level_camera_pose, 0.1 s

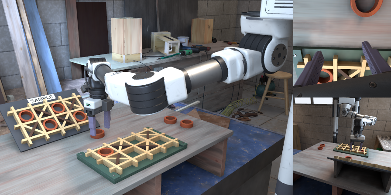R -163 445 1008, 0 100 0, 52 0 86, 68. Base. Camera 515, 0 31 95, 100 -1 0
R459611502500600500552500586068 B500500500

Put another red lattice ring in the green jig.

R456613514500600500552500586070
